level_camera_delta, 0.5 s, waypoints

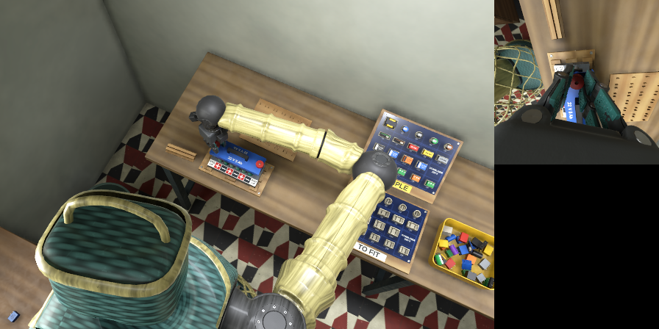R -91 1344 576, 0 100 0, 72 0 69, 21. Base. Camera 2269, 1 94 35, 100 -1 0

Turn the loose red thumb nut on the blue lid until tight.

R500501500501622500480 B500500500
